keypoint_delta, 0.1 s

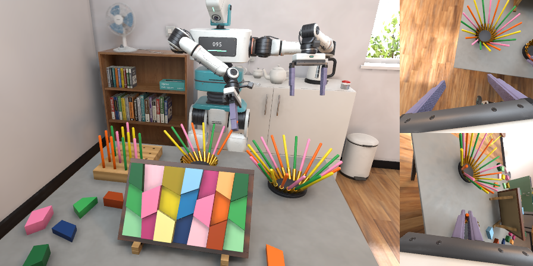R 156 444 1107, 3 73 -69, -39 -62 -68, 9. L 475 307 1187, 3 97 -26, -99 0 -11, 128. Base. Camera 598, 1 39 92, 100 -1 0

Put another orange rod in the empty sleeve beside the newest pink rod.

R495507496498494494505505506 L500500500
